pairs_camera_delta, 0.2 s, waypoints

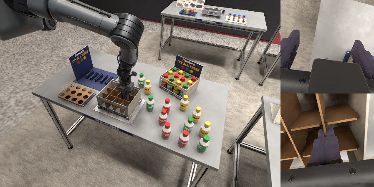R -87 26 1040, -1 73 68, 90 30 -31, 2. L -494 -606 1429, 3 69 72, 92 25 -28, 94. Base. Camera 826, 1 -73 -68

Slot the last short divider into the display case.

R: rotation rx=+0.0 ry=+0.0 rz=+0.0 grip=+40 | base forward=+0 left=+0 turn_left=+0.0
